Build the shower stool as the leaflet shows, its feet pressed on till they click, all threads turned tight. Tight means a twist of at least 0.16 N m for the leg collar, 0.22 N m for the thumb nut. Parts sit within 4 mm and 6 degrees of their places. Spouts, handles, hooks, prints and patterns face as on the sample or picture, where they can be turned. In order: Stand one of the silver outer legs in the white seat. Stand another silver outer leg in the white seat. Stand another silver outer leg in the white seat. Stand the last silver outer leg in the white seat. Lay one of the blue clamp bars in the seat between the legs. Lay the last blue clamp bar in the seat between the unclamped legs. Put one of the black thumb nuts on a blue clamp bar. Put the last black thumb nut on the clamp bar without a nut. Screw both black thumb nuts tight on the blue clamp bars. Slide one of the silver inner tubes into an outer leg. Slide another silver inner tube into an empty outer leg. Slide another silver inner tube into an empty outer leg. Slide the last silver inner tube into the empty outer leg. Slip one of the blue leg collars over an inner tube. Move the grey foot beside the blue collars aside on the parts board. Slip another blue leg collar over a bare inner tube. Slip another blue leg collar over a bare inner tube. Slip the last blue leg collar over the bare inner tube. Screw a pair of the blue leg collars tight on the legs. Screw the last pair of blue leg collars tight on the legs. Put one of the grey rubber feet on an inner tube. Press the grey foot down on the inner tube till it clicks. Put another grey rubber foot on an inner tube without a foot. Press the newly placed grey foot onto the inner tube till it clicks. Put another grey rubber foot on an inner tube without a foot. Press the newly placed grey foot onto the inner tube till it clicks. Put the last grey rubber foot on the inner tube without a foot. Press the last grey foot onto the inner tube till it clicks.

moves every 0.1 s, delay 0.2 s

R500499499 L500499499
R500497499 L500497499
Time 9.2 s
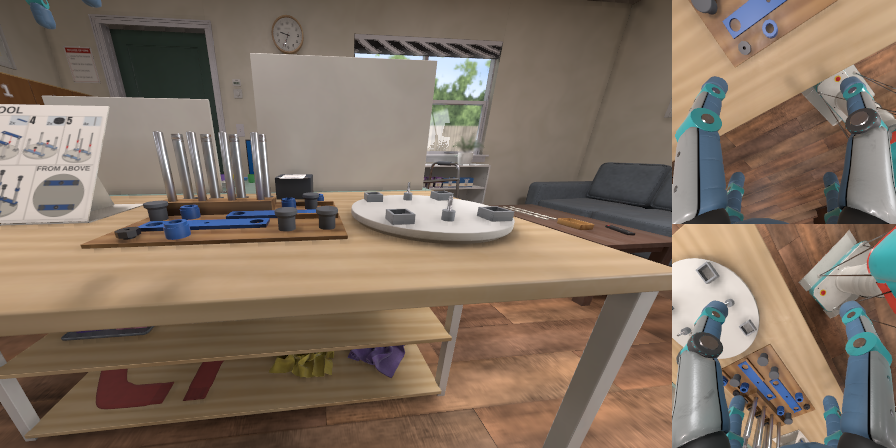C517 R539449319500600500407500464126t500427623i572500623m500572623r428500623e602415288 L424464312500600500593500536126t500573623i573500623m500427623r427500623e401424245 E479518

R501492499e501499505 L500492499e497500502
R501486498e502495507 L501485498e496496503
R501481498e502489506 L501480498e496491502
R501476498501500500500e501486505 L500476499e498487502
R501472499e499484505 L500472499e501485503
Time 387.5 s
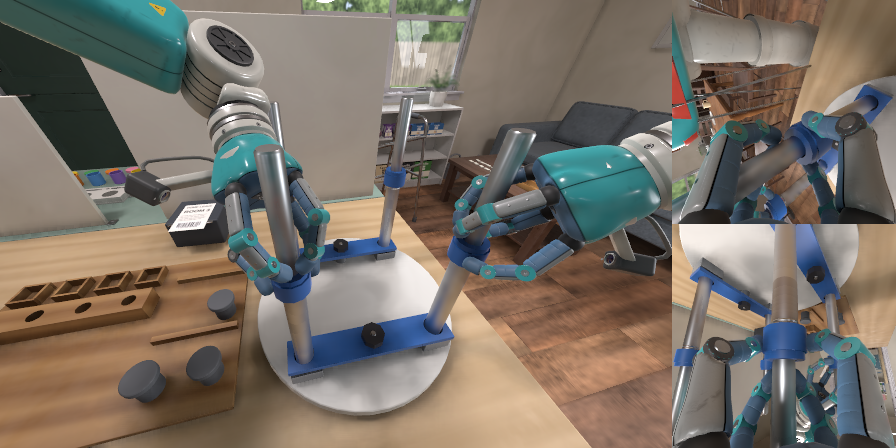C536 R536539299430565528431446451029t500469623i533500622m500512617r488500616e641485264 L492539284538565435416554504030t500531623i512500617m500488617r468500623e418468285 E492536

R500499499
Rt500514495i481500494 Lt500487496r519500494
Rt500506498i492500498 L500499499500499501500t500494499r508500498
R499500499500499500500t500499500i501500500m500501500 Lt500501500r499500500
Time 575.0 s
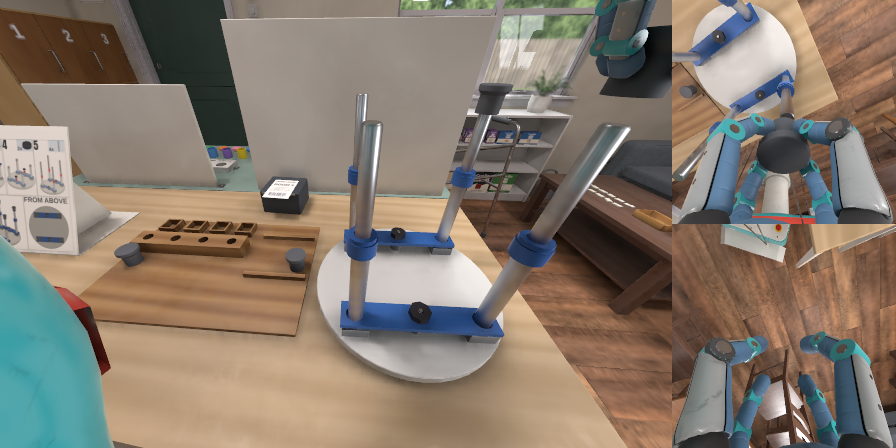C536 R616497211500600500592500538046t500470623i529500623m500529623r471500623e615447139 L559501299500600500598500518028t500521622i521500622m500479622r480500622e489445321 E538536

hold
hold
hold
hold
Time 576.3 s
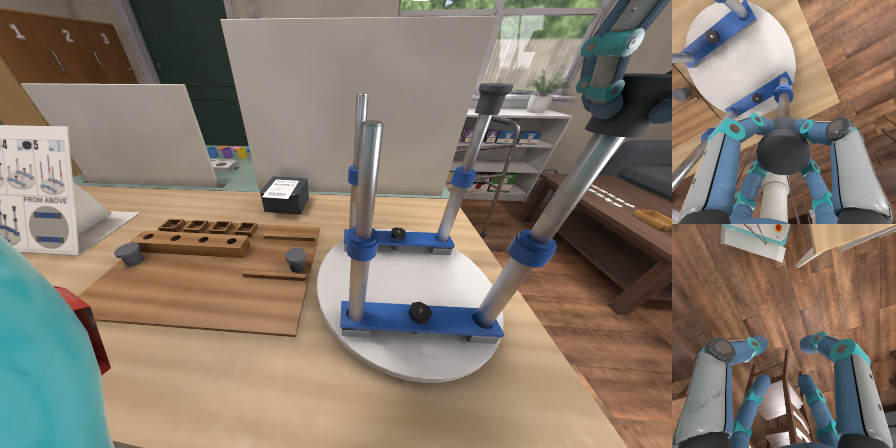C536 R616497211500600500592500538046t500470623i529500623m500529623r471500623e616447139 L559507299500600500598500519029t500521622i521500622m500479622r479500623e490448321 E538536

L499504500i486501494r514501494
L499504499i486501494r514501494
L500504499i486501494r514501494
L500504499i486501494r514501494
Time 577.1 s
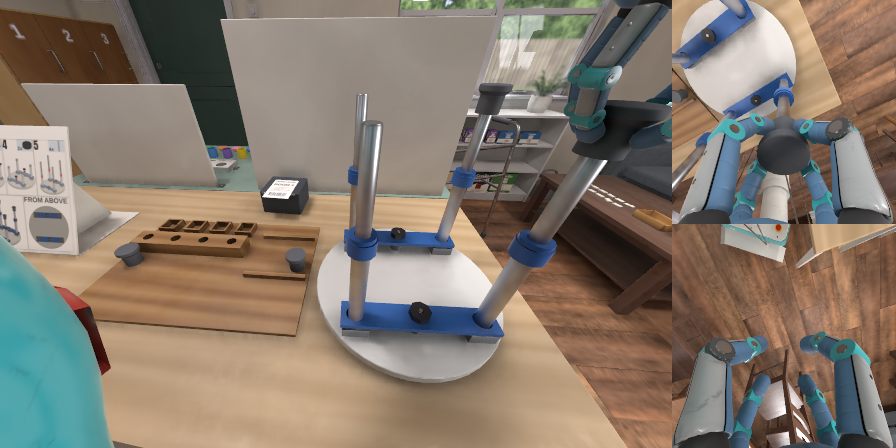C536 R616497211500600500592500538046t500470623i529500623m500529623r471500623e615447139 L559512299500600500598500518029t500521622i521500622m500479622r479500623e491450322 E538536

Li486502494r514502494
Li486502494r514502494
Li486502494r514502494
Li486502494r515502494
Li486502494r515502494
L500499500t500494497i491501496m500508497r510501496
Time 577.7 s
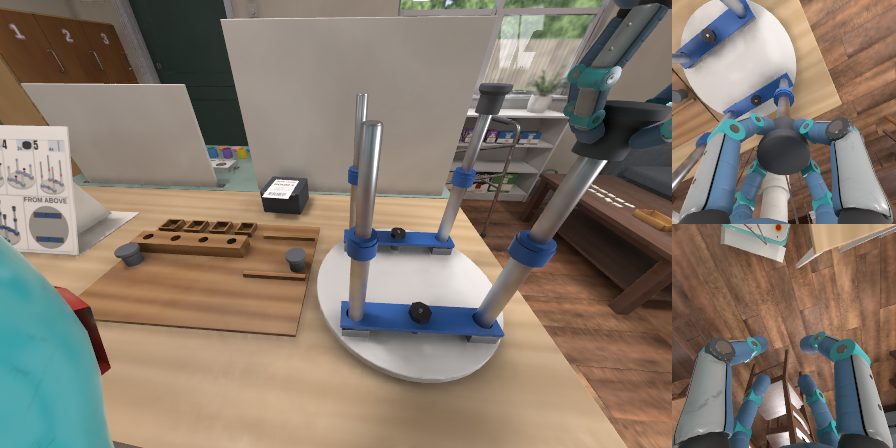C536 R616497211500600500592500538046t500470623i529500623m500529623r471500623e616447139 L559512299500600500598500518029t500521622i521500622m500479622r479500622e491450322 E538536

L500499500500501500500t500499499i498500499m500502499r502500499
Lt500501500i501500500m500499500r499500500
L499499499500502500500t500502500i502500500m500498500r498500500
L499501499t500503500i503500500m500497500r497500500
L499509499500499500500t500505500i505500500m500495500r494500500
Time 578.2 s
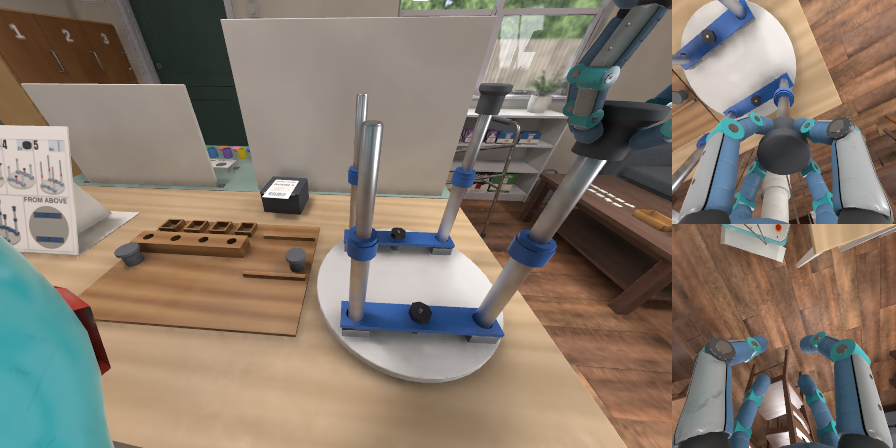C536 R616497211500600500592500538046t500470623i529500623m500529623r471500623e616447139 L559512299500600500598500518031t500522622i522500623m500478623r478500623e491450322 E538536

L500516499500497500500t500511500i511500500m500489500r489500500
L500520500r490500500
L500520500
L499519499
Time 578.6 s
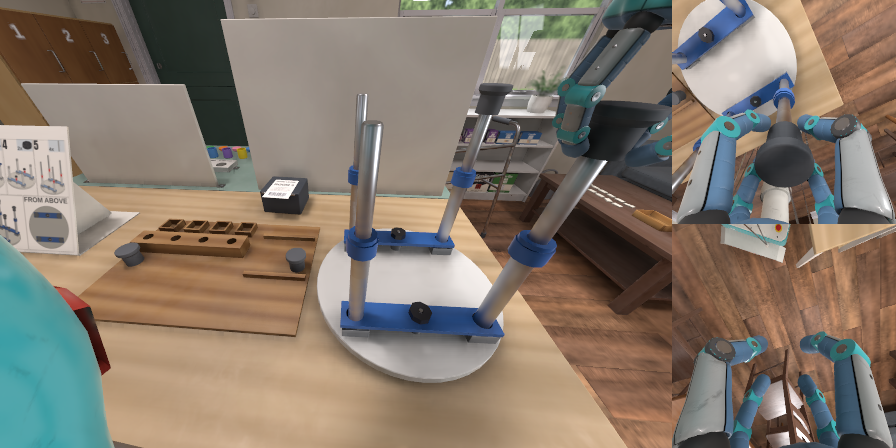C536 R616497211500600500592500538046t500470623i529500623m500529623r471500623e616447139 L559516299500600500598500518042t500528622i528500623m500472623r472500623e491453322 E538536

L500516499t500501500
L500511499r499500500
L499507500
L499505500
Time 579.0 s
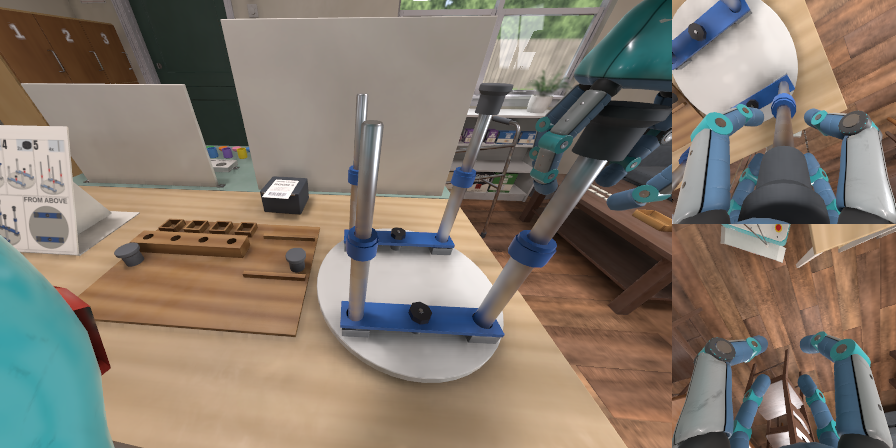C536 R616497211500600500592500538046t500470623i529500623m500529623r471500623e615447139 L559525299500600500598500519056t500535622i534500623m500466623r465500623e492458322 E538536

L500504499
L500506499
L499508500
L498511500
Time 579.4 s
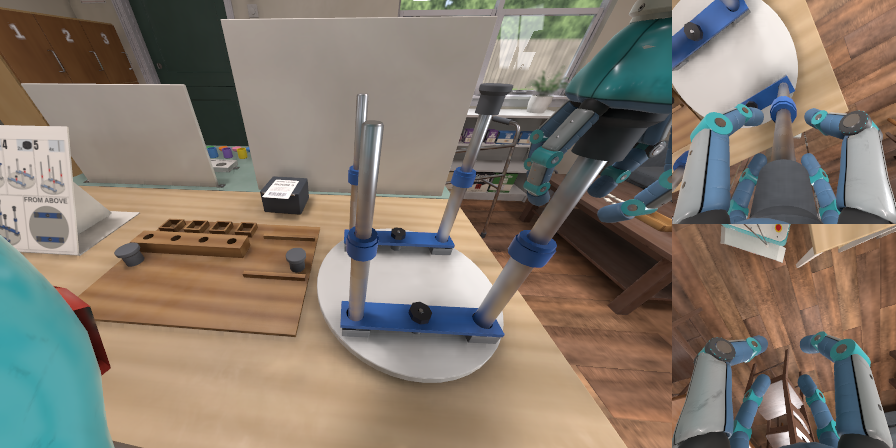C536 R616497211500600500592500538046t500470623i529500623m500529623r471500623e616447139 L560527299500600500598500519056t500535622i535500623m500466623r465500623e492459322 E538536

L498513500
L498515500
L499517500
hold
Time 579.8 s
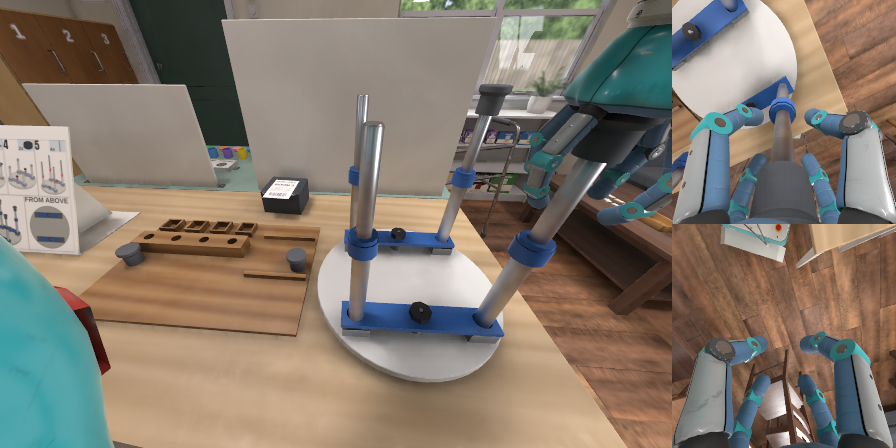C536 R616497211500600500592500538046t500470623i529500623m500529623r471500623e616447139 L560527299501600500598499519056t500535622i535500623m500466623r465500623e492459323 E538536

hold
L498506500
L497494500
L498474500
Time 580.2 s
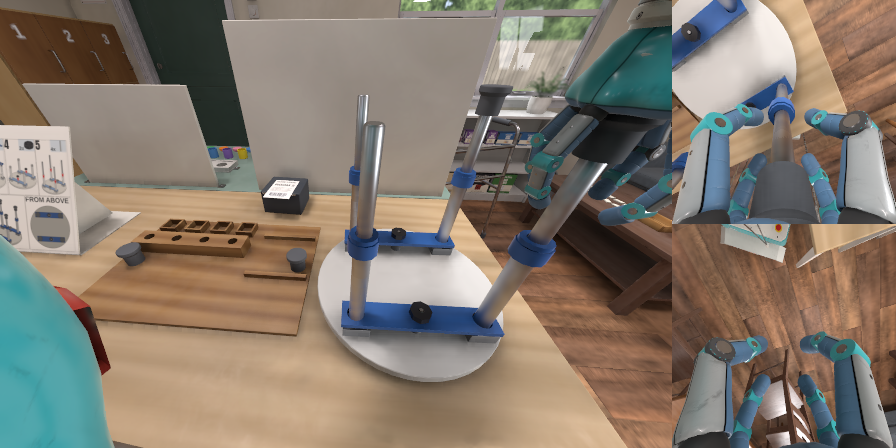C536 R616497211500600500592499538046t500470623i529500623m500529623r471500623e616447139 L560527299501600500598499519056t500535622i535500623m500466623r465500623e493459323 E538536

L499454500
L498444499
L495445502501501500500
L485458516500506500500
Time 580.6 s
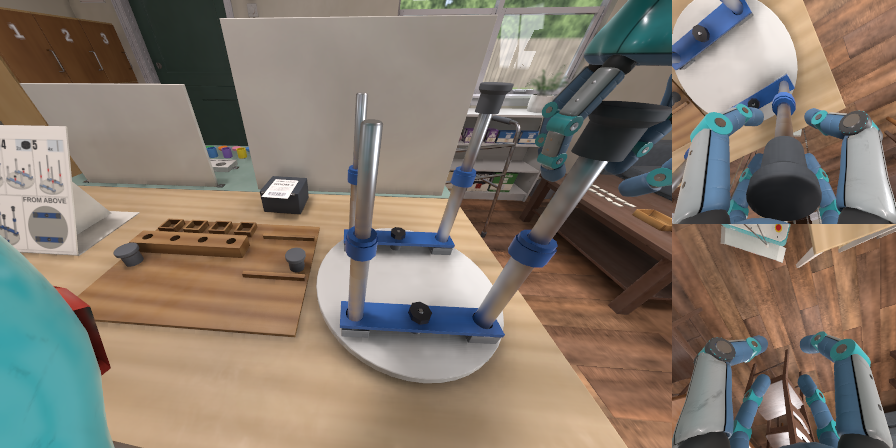C536 R616497211500600500592500538046t500470623i529500623m500529623r471500623e616447139 L559515299500600500598500519056t500535622i535500623m500466623r465500623e491450322 E538536

L474475529500512500500
L466496534500515500500
L463512532500516500500
L460522528500517501500
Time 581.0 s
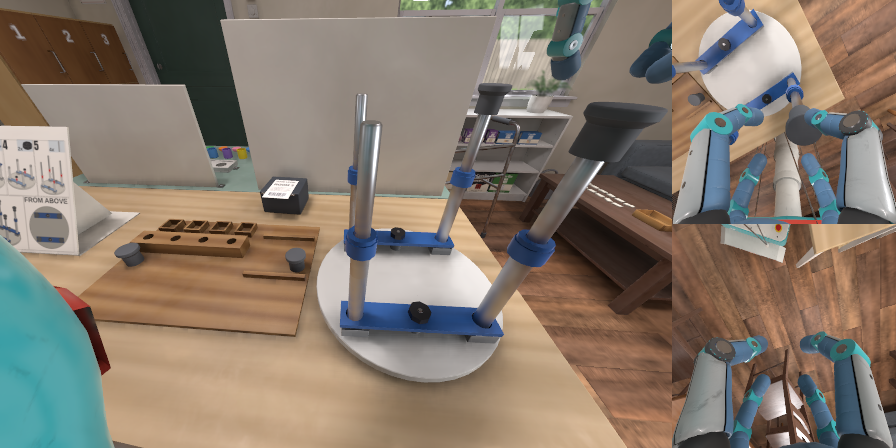C536 R616497211500600500592500538046t500470623i529500623m500529623r471500623e615447139 L553500306500600500599500510056t500535622i535500623m500466623r465500623e483445325 E538536

L458525525500517501500
L456527521501516500500
L456529518501515500500
L457531515500515501500
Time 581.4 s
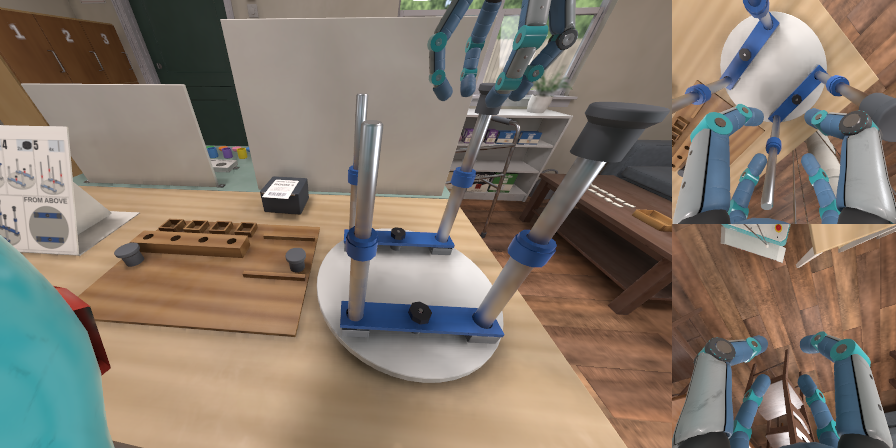C536 R616497211500600500592500538046t500470623i529500623m500529623r471500623e615447139 L536508318500600500599500485056t500535622i535500623m500466623r465500623e466450335 E538536

L458534513500515501500e460514508
L460536512500514500500e463513505
L462538511500513500500e467515503
L464540510500512500500
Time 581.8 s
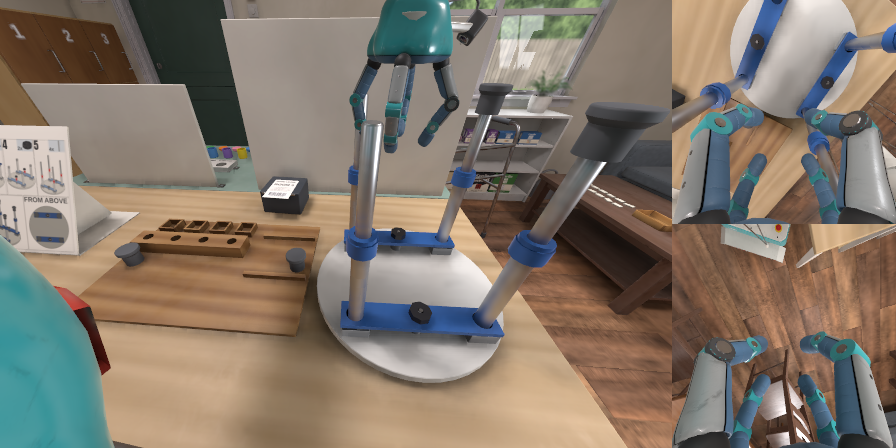C536 R616497211500600500592500538046t500470623i529500623m500529623r471500623e615447139 L516524326500600500592500461056t500535622i535500623m500466623r465500623e444457340 E538536

L466543509500511500500
L467544509500511500500
L468544509500511501500
L468544509501511501500
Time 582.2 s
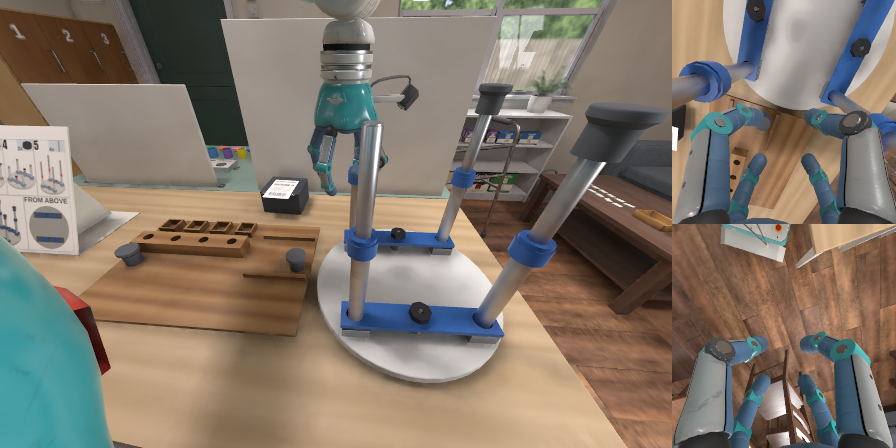C536 R616497211500600500592500538046t500470623i529500623m500529623r471500623e616447139 L502540329500600500585500447056t500535622i535500623m500466623r465500623e434463341 E538536

L469543510501511500500
L469542511500510500500
L472540511500509500500e488512497
L479530509500508500500e494509498
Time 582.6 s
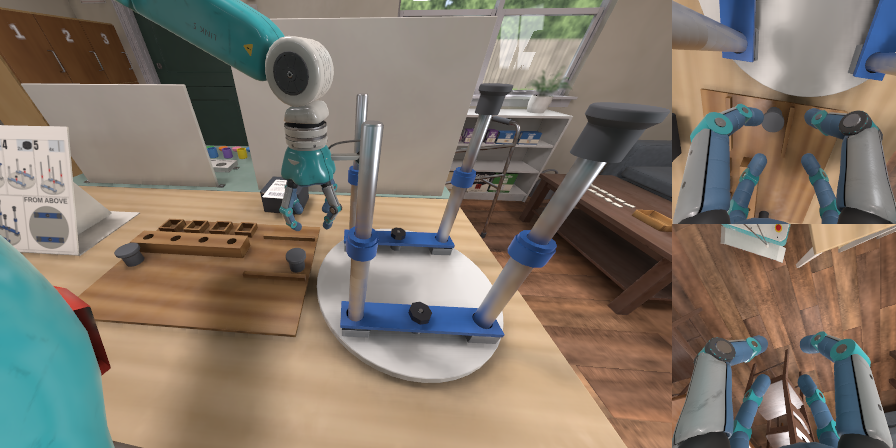C536 R616497211500600500592500538046t500470623i529500623m500529623r471500623e615447139 L489559333500600500575500433056t500535622i535500623m500466623r465500623e425472340 E538536

L486520506500506500500
L492510503
hold
hold
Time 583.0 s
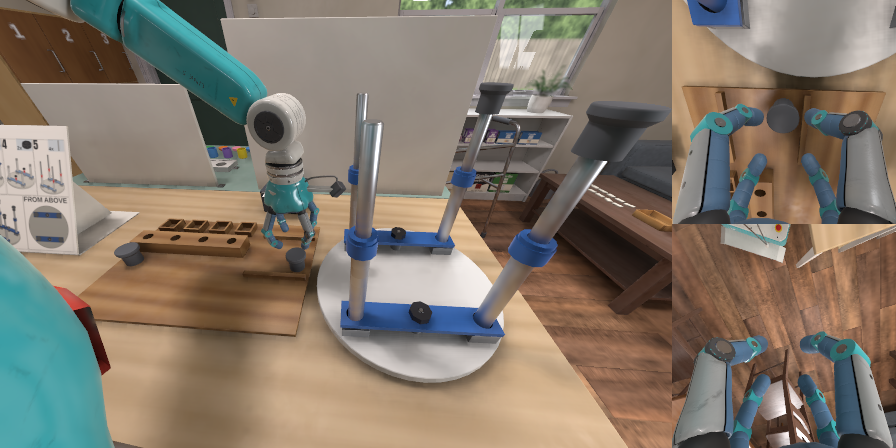C536 R616497211500600500592500538046t500470623i529500623m500529623r471500623e615447139 L479573337500600500566500425056t500535622i535500623m500466623r465500623e421476338 E538536

L500498499
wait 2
L501507499
L502517499
L501524499
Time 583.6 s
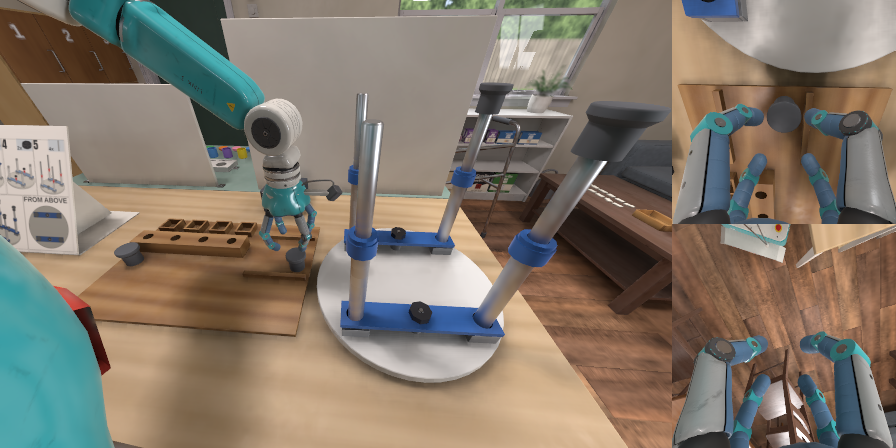C536 R616497211500600500592500538046t500470623i529500623m500529623r471500623e616447139 L478574337500600500566500425056t500535622i535500623m500466623r465500623e421476338 E538536

L500525499
L500523499
L500518500
L500510499
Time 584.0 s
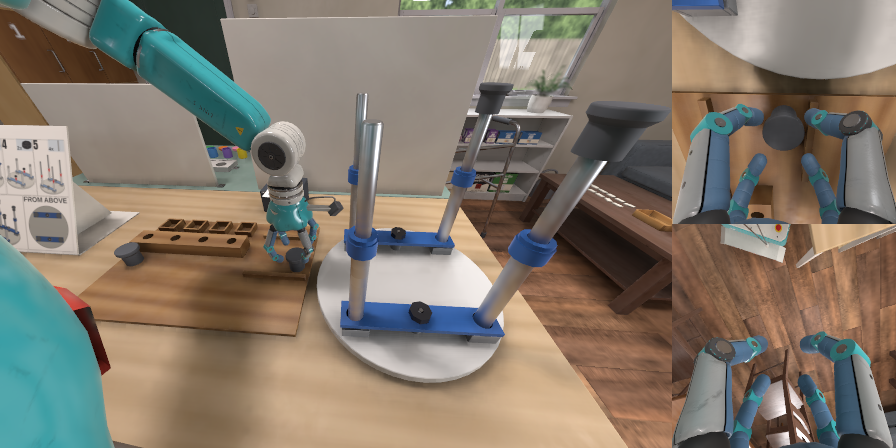C536 R616497211500600500592500538046t500470623i529500623m500529623r471500623e616447139 L479583337500600500566500425056t500535622i535500623m500466623r465500623e424483338 E538536

hold
hold
hold
Lt500497500i496500500m500504500r505500500
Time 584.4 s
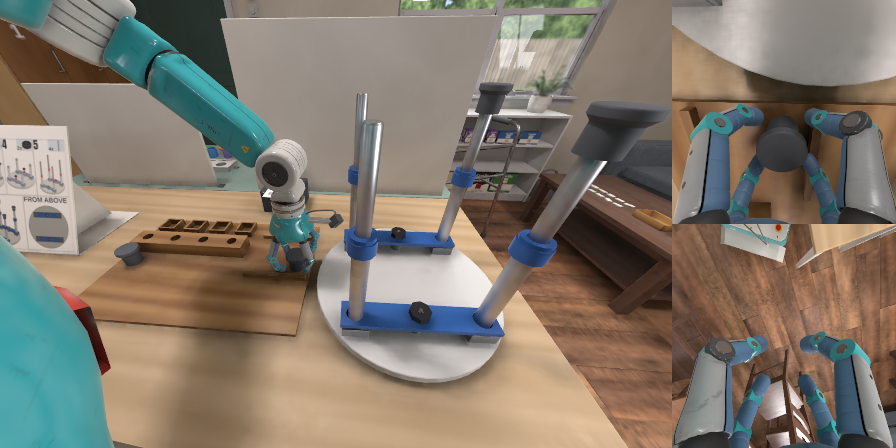C536 R616497211500600500592500538046t500470623i529500623m500529623r471500623e616447139 L479589337500600500566500425056t500535622i535500623m500466623r465500623e425486338 E538536

hold
Lt500496500i496500500
Lt500497500i496500500m500504500r505500500
Lt500497500i496500500r505500500
Lt500497500i496500500m500504500
Lt500497500i496500500m500504500r505500500
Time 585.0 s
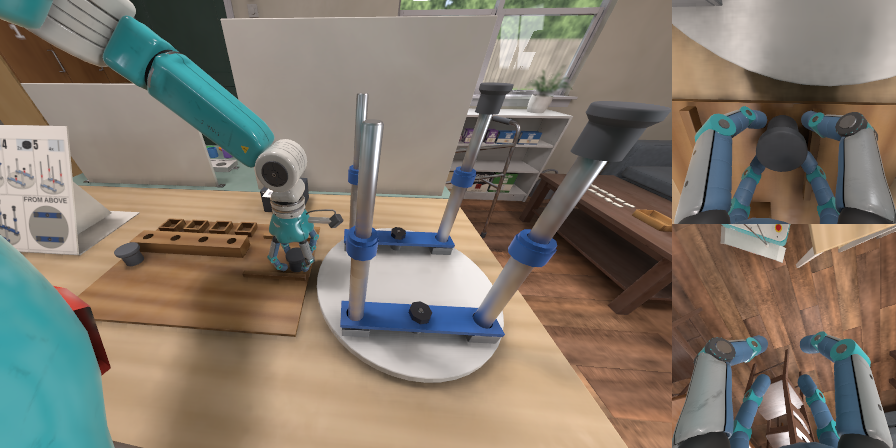C536 R616497211500600500592500538046t500470623i529500623m500529623r471500623e616447139 L479589337500600500566500425048t500531622i530500623m500470623r470500623e425486338 E538536

Lt500497500i496500500r505500500
Lt500497500i496500500m500504500
Lt500497500i496500500r505500500
Lt500497500i496500500m500504500r505500500
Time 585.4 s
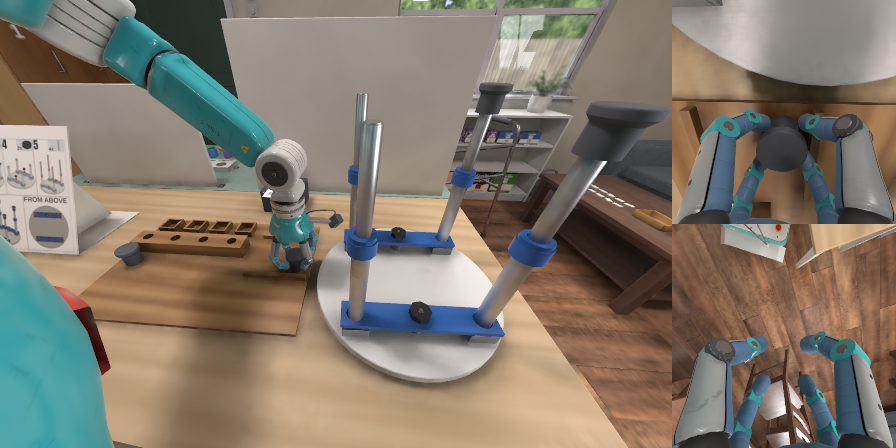C536 R616497211500600500592500538046t500470623i529500623m500529623r471500623e616447139 L479589337500600500566500425040t500527622i526500623m500474623r476500623e425486338 E538536

Lt500497501i496500500m500504500r505500500
Lt500497501i501500500m500499500r499500500
Lt500496501
L499499500t500495500r499500499
Lt500498499i494500499m500506499r507500498
Lt500495497i488500496m500513496r512500496
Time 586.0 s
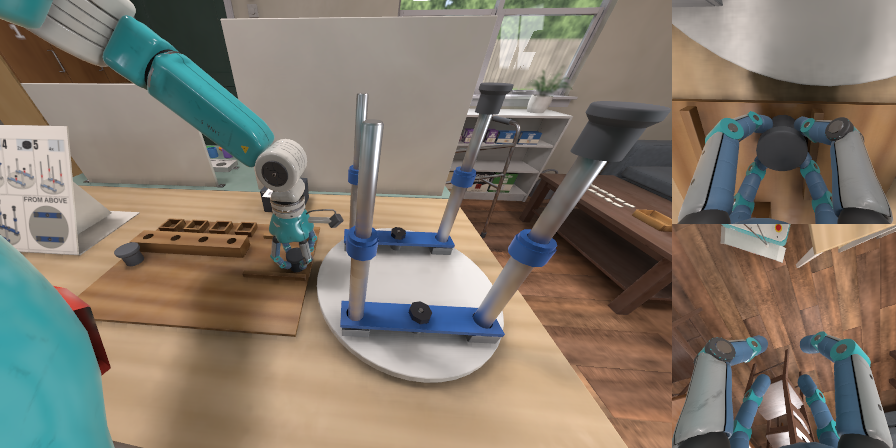C536 R616497211500600500592500538046t500470623i529500623m500529623r471500623e616447139 L479589337500600500566500425033t500521624i524500623m500475623r478500623e425486338 E538536

Lt500492495i483500493m500519492r517500492
L500493500m500517493r516500493
L500483499
L502470497t500493497
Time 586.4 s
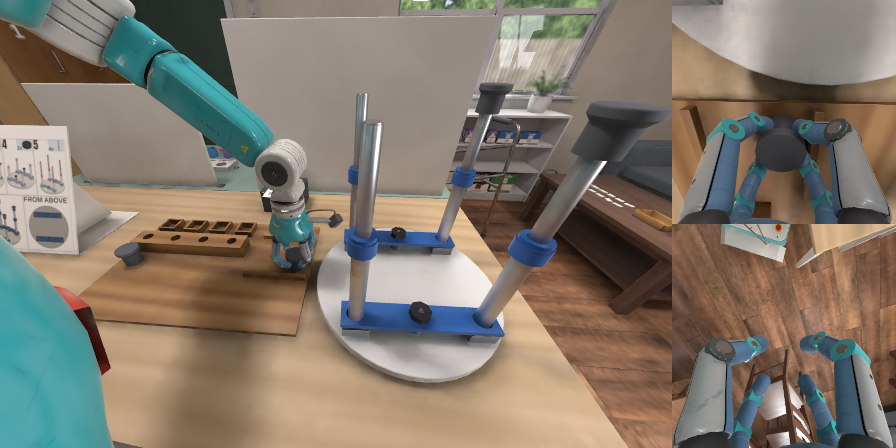C536 R616497211500600500592500538046t500470623i529500623m500529623r471500623e616447139 L479589337500600500566500425029t500520622i522500623m500477623r481500623e425486338 E538536

L506457493i486499494r514499494
L509450489i486499494r514499494
L511447486e499470502
L513447484
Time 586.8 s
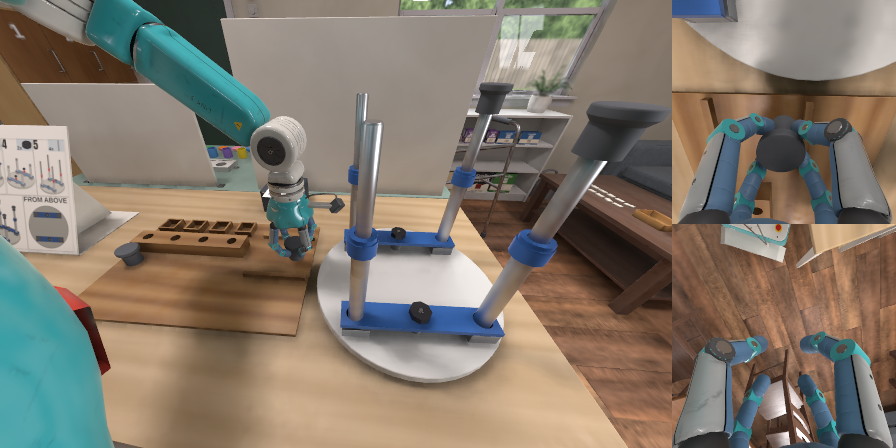C536 R616497211500600500592500538046t500470623i529500623m500529623r471500623e616447139 L480577336500600500566500425028t500519622i521500623m500478623r481500622e422479338 E538536

L513447484
L513447484500500500500
L513446484i486499494r514499494
L512446484i486499494r514499494
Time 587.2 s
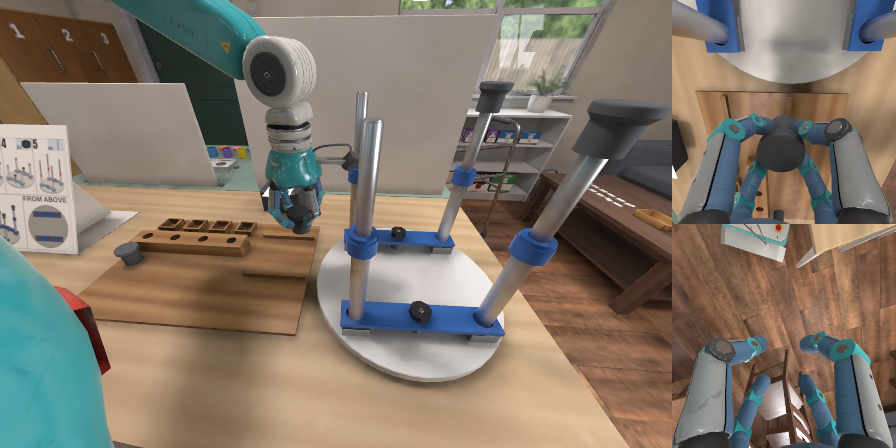C536 R616497211500600500592500538046t500470623i529500623m500529623r471500623e615447139 L485554330500600500566500425028t500519622i521500623m500478623r481500623e422467339 E538536

L512447484i486498494r514498493
L513447484i486498494r514498493e509474498
L513447484i486498494r514498493e510474498
L515448482i486498494r514498494e513476498
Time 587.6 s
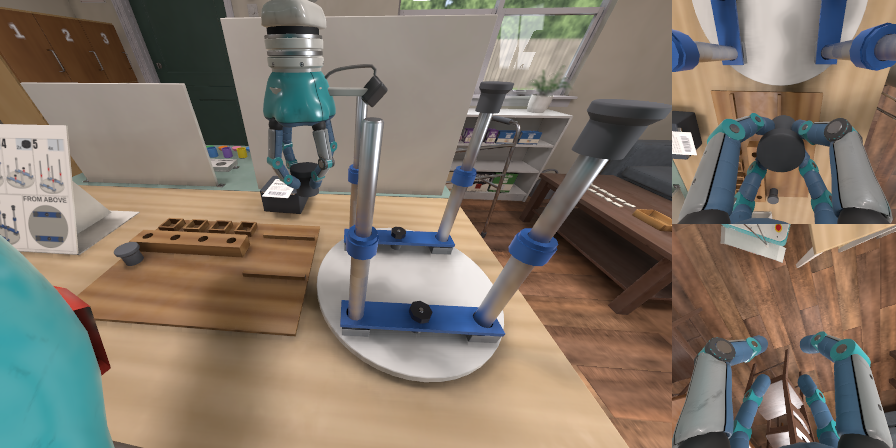C536 R616497211500600500592500538046t500470623i529500623m500529623r471500623e616447139 L491532323500600500566500425028t500519622i521500623m500478623r482500623e423457338 E538536

L516450479i486498494r514498494e518476497
L519454477i486498494r514498494e523477497
L522458474i486498494r514498494e527479497
L520467476i486498494r514498494e527483496
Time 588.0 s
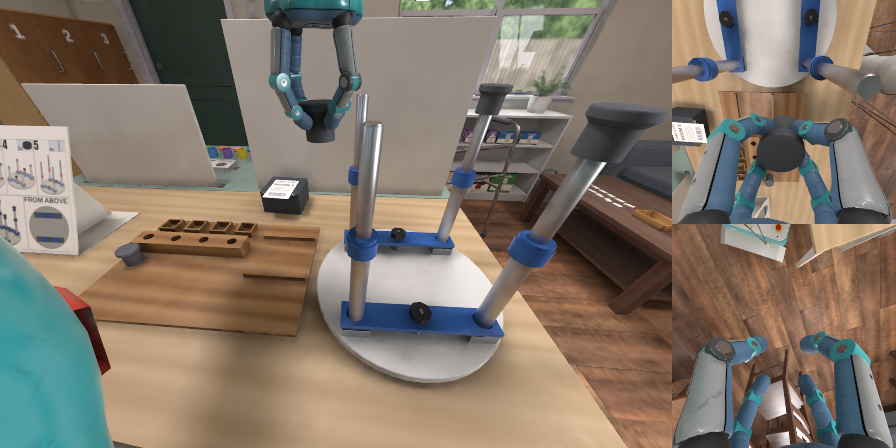C536 R616497211500600500592500538046t500470623i529500623m500529623r471500623e616447139 L499508314500600500566500425028t500519622i521500623m500478623r482500623e432444337 E538536

L515476481i486497494r514497494
L509486488i486497494r514497493
L504494495t500494498i486497494r514497493
L500498499i486497494r514497493
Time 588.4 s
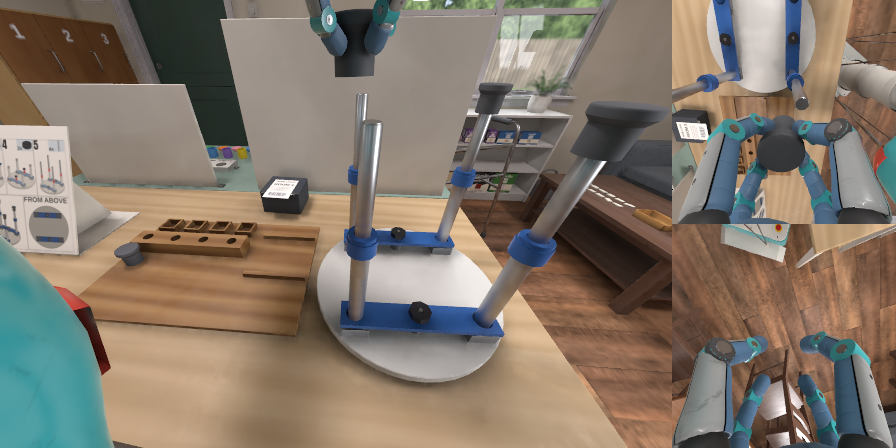C536 R616497211500600500592500538046t500470623i529500623m500529623r471500623e615447139 L506496306499600500566501425028t500519622i521500623m500478623r482500623e440438336 E538536

Li486497494m500516493r514497494
Li486497494r514497494
Li486497494r514497494
L500500499i486497494r514497493
L502505495i486497494r514497493
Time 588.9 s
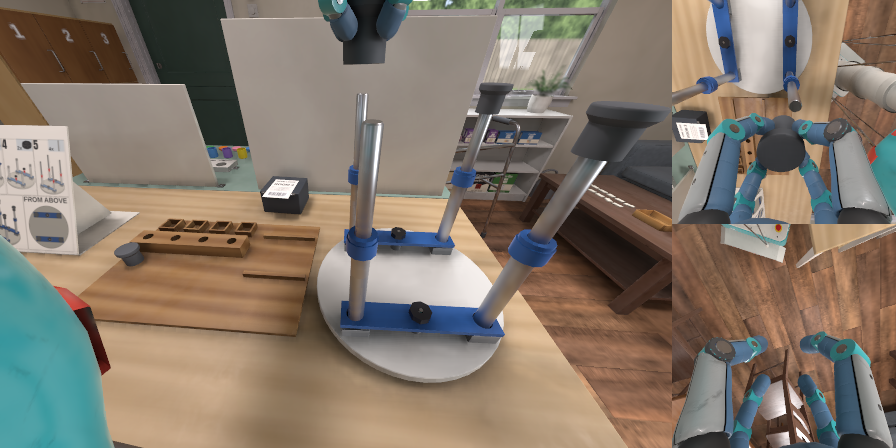C536 R616497211500600500592500538046t500470623i529500623m500529623r471500623e616447139 L507495305500600500566500425028t500519622i521500623m500478623r482500623e441438335 E538536

L504510491i486497494r514497493
L505513489i486497494r514497494
L504514490500500499500i486497494r514497494
L502513493i486497494r514497494
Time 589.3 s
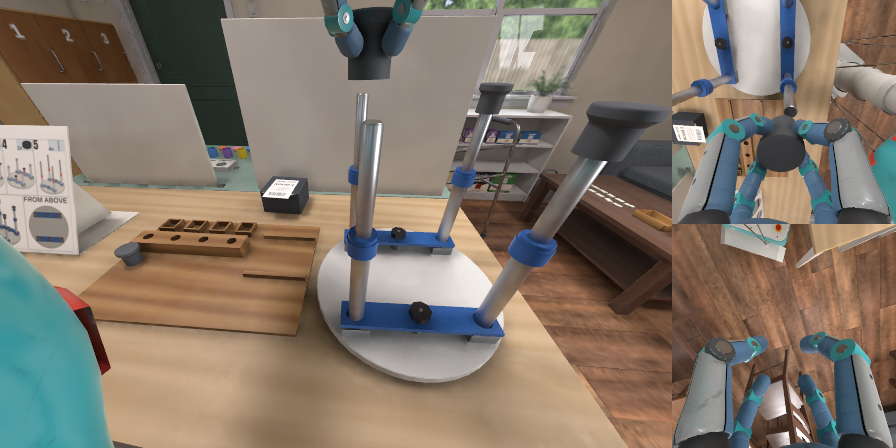C536 R616497211500600500592500538046t500470623i529500623m500529623r471500623e616447139 L508498303500600500566500425028t500519622i521500623m500478623r482500623e443439336 E538536

L501511496i486497494r514497493
L500506498i486497494r514497493
Li486497494r514497493
Li485497494r515497493
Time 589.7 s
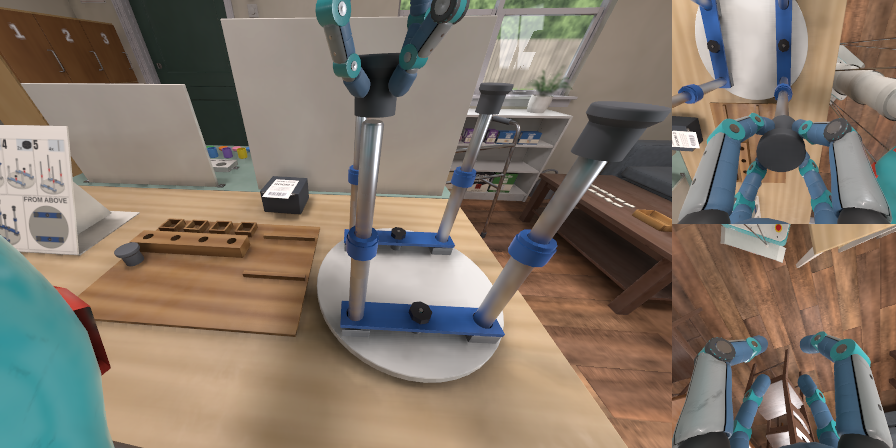C536 R616497211500600500592500538046t500470623i529500623m500529623r471500623e616447139 L509504300500600500566500425028t500520622i521500623m500478623r481500623e447441336 E538536

Lt500494498i485496494r515497493
Li485496493r515496493
L500501499i485496493r515496493
L500503499i485496493r515496493
L499504500i485496493r515496493
L499505500i485496493r515496493
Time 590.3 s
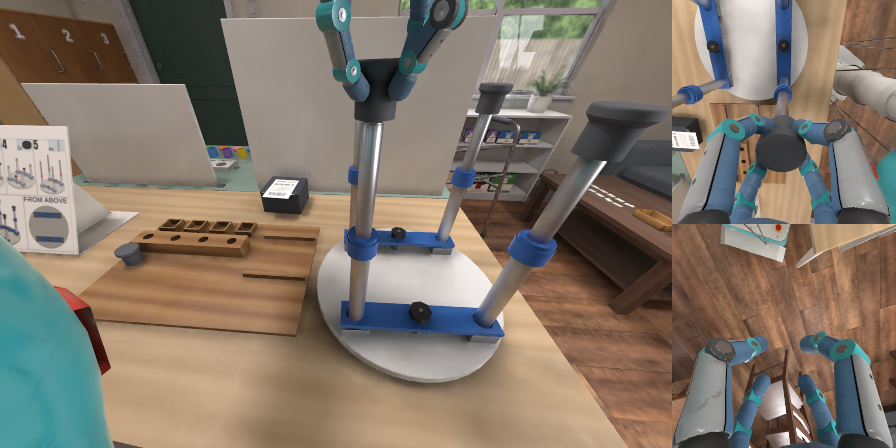C536 R616497211500600500592500538046t500470623i529500623m500529623r471500623e616447139 L509504300500600500566500425029t500520623i522500623m500478623r481500623e447442337 E538536

L499498499i485496493m500515493r515496492
Li485496494r515496493
Li485496494r516496493
L500499500i485496494r516496493
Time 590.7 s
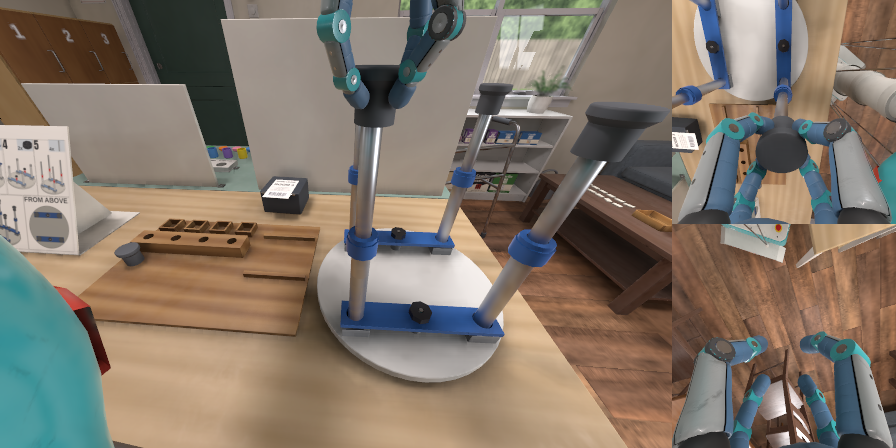C536 R616497211500600500592500538046t500470623i529500623m500529623r471500623e616447139 L509505300500600500566500425029t500520623i522500623m500478622r481500623e447442337 E538536

Lt500494497i484496493r515496493
Li484496493r516496493
L499497500i484496494r516496493
L497488502i484496493r516496493
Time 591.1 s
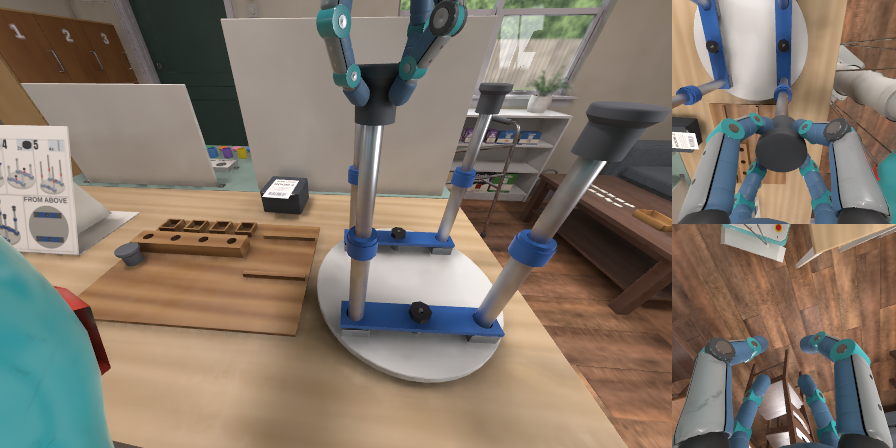C536 R616497211500600500592500538046t500470623i529500623m500529623r471500623e616447139 L509505300500600500566500425029t500520623i522500623m500478622r481500623e447442337 E538536

L496479503t500495498i484496493r516496493
L494476505i484496493r516496493
L493480506i484496493r516496493
L495488504i484496493r516496493
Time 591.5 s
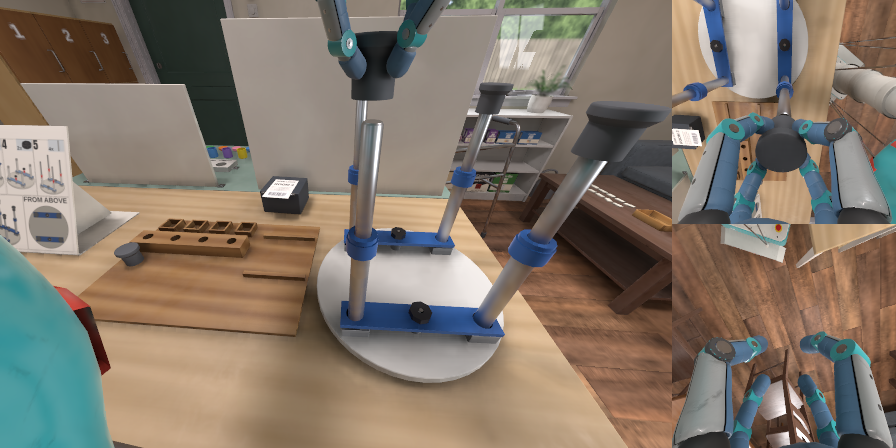C536 R616497211500600500592500538046t500470623i529500623m500529623r471500623e616447139 L508499301500600500566500425029t500520622i522500623m500478622r481500623e445440336 E538536

Li484496493r516496493
Li484496493m501515494r516496493
Li484496493r516496493
Li484496493r516496493
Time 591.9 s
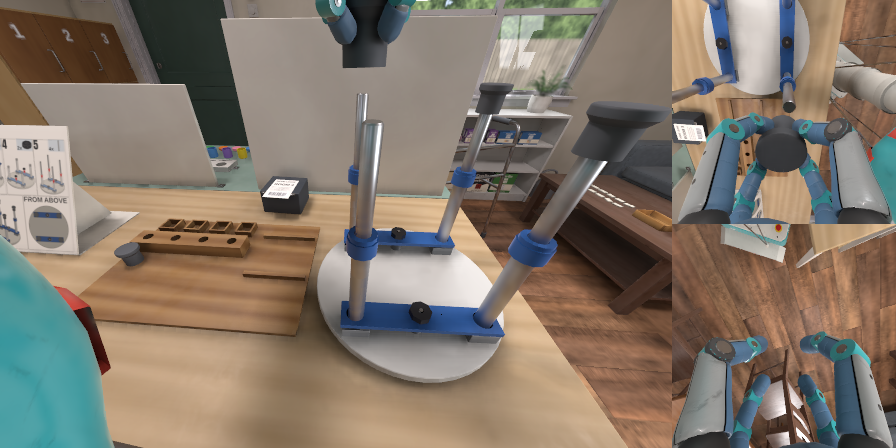C536 R616497211500600500592500538046t500470623i529500623m500529623r471500623e615447139 L507495303500600500566500425029t500520623i522500623m500478622r481500623e442438336 E538536

Li484496493m501516493r516496492
L501502498i484496493r516496492
L503508496i484496493r516496492
L504512495i484496493r516496493
L504514495i484496493r516496493
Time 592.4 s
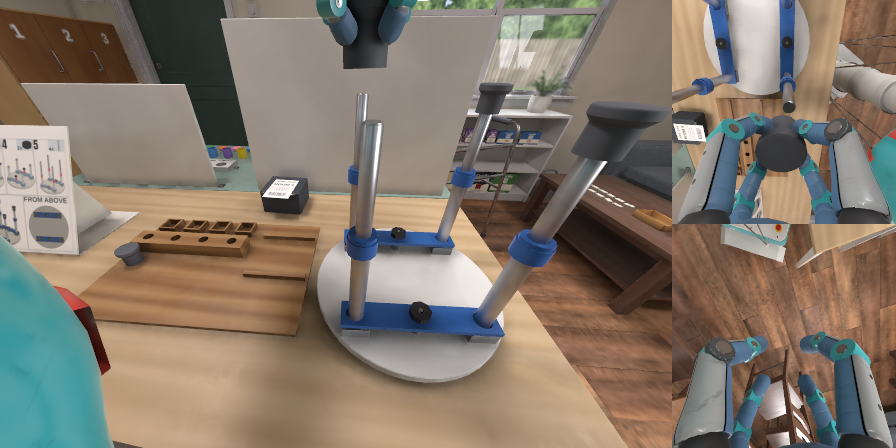C536 R616497211500600500592500538046t500470623i529500623m500529623r471500623e616447139 L507496303500600500566500425029t500520622i522500623m500478623r481500623e442438336 E538536

L503513496i484496493r516496493
L502511497i484495493r516496492
L500506498i484495493r516495492
L499502499i484495493r516495492
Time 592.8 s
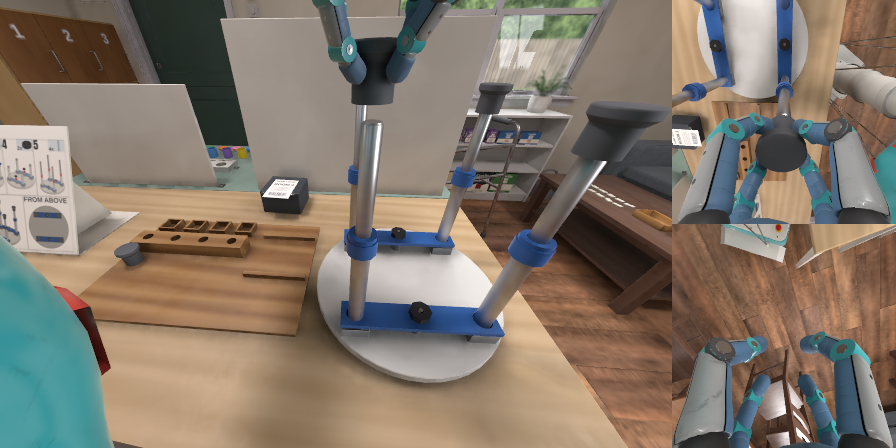C536 R616497211500600500592500538046t500470623i529500623m500529623r471500623e615447139 L509502301500600500566500425029t500520622i522500623m500478623r481500623e446441336 E538536

Li484495493r516495492
Li484495493r516495492
Li484495493r516495492
L500500500t500496498i484495493m501516493r516495492
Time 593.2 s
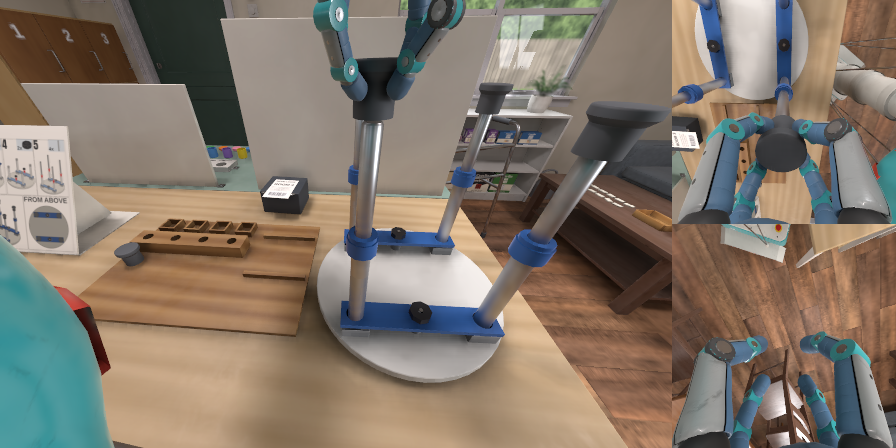C536 R616497211500600500592500538046t500470623i529500623m500529623r471500623e616447139 L509504301500600500566500425029t500520622i522500623m500478623r481500623e446442337 E538536

L500502500i484495493m501516493r516495493
L500504499i484495493m501516493r516495493
L500504499i484495493m501516493r516495493
L500504499i484495493m501516493r516495493
L499504500i484495493r516495493
